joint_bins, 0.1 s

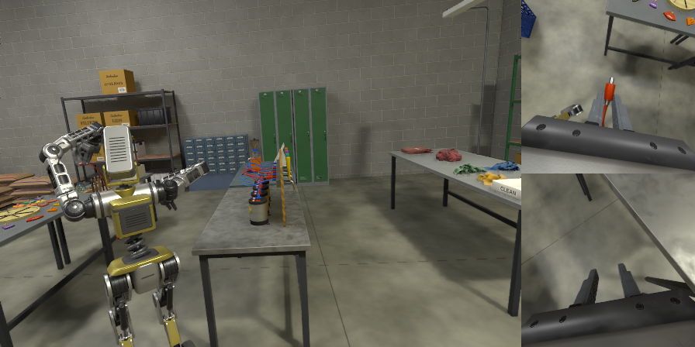R joints 117 63 -126 135 -113 93 -49, 364 -322 903, 25 -43 -86, -87 -50 0, 36. L joints 152 12 -108 73 -63 114 -80, 406 112 1278, 32 38 -87, 77 -64 0, 15. Torso joints 352. Base. Camera -1547 263 1500, 81 -55 -21, -58 -81 -7

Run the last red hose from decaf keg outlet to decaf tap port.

128 128 128 128 128 128 128 83 128 128 128 128 128 128 128 0 128 132 128 127
